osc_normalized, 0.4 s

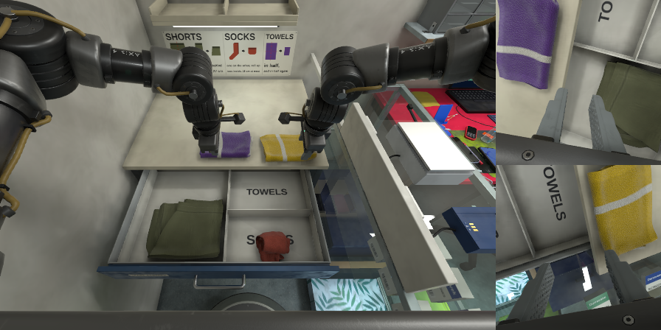R 580 -178 350, 28 0 -96, 96 0 28, 58. L 582 104 347, 28 0 -96, -96 1 -28, 26. Base. Head 0 52. Camera 126 0 833, 62 0 -78, 0 -100 0

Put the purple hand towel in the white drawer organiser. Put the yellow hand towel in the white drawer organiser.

[0.012, 0.000, 0.008, 0.000, -0.008, 0.000, -0.06, 0.024, 0.000, 0.011, 0.000, -0.008, 0.000, 0.53, 0.000, 0.000, 0.000, 0.000, 0.000]
